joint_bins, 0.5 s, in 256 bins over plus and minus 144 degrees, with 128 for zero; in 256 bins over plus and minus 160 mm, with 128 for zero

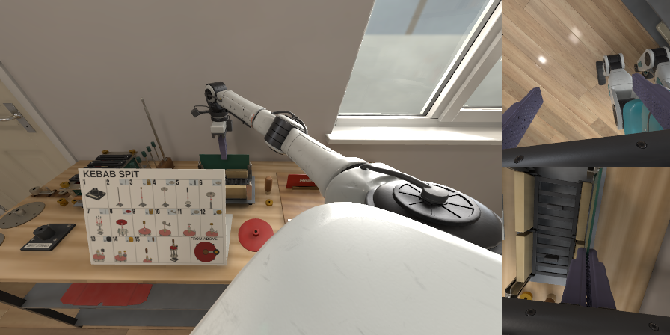R joints 78 40 -53 40 -119 102 -43, 588 -474 156, 0 0 -100, 61 -80 0, 3. L joints 12 127 26 129 -38 92 -135, 248 279 365, 0 0 -100, 0 -100 0, 128. Torso joints 339. Base. Head -52 38. Camera 123 -68 561, 49 -62 -61, -79 -61 0

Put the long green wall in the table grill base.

124 128 128 127 129 123 128 1 128 128 128 128 128 128 128 255 128 128 128 128 128 128
